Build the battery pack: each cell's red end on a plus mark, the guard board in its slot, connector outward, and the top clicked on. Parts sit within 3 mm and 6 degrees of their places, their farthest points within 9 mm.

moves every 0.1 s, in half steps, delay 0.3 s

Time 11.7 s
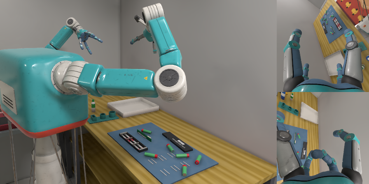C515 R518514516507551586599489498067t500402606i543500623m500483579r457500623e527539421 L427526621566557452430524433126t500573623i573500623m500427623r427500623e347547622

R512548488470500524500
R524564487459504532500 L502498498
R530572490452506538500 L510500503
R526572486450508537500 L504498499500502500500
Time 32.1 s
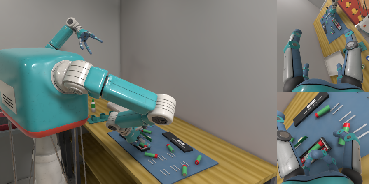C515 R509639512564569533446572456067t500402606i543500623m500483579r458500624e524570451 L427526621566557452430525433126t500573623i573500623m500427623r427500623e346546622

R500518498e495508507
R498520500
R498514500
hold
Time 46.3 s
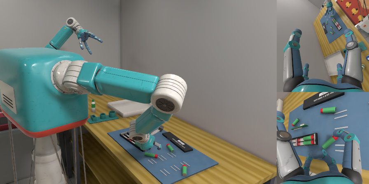C515 R516635496525570566474571435067t500402606i543500623m500483579r457500624e525546417 L427526621566557452430525433126t500573623i573500623m500427623r427500623e346546622

hold
R500506502
R501518506
R505534511
R504544513
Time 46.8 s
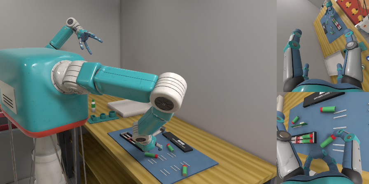C515 R516636495523571567475571434067t500402606i543500623m500483579r457500624e524544415 L427526621566557452430525433126t500573623i573500623m500427623r427500623e346546622

R503538510
R501524508
R501510504
hold
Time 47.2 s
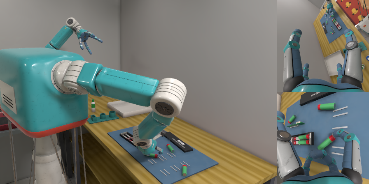C515 R517644498523571567475571434067t500402606i543500623m500483579r457500624e525552419 L427526621566557452430525433126t500573623i573500623m500427623r427500623e346546622

hold
hold
Ri490500500r510500500
hold
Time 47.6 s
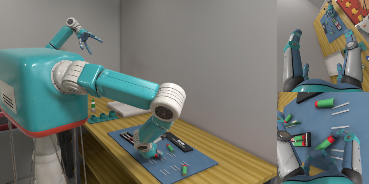C515 R517646499523571567475571434067t500402606i543500623m500483579r457500624e525553420 L427526621566557452430525433126t500573623i573500623m500427623r427500623e346546622

hold
Ri494500500r507500499
Ri491500499r511500498
Ri488500498r513500497
Ri486500497r514500497
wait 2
R498480500
R498460502
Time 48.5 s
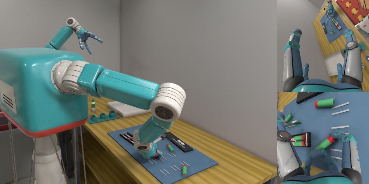C515 R517646499523571567475571434067t500402606i537500624m500483579r464500624e525553420 L427526621566557452430525433126t500573623i573500623m500427623r427500623e346546622

R492440513502506498500
R482430530502514498500e510468526
R466444554502520498500e518492559
R453466576500524498500e517530589
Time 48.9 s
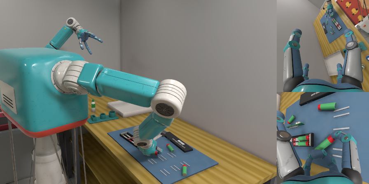C515 R517641499523570567475571434067t500402606i537500624m500483579r464500624e525550419 L427526621566557452430525433126t500573623i573500623m500427623r427500623e346546622

R445484585500526500500e511554609
R445492587502528500500
R445496587502530498500
R445498587503530496500
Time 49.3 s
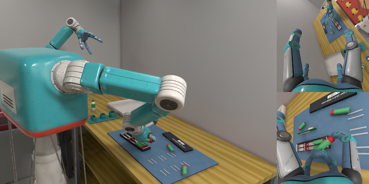C515 R510631512534570563466572439067t500402606i537500624m500483579r464500624e528549430 L427526621566557452430525433126t500573623i573500623m500427623r427500623e346546622

R445498587502530498500
R445500587502528498500
R445508585500526498500
R450520580500522498500
